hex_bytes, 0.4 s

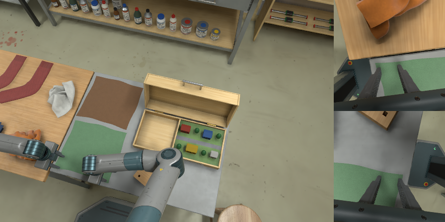R -313 1249 188, 0 100 0, -25 0 -97, 50. L -567 1248 255, 0 100 0, 25 0 97, 49. Base. Camera 1265, 0 92 40, 100 0 0

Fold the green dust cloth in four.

7F98028428008008009C88088008478008008009E8800800800
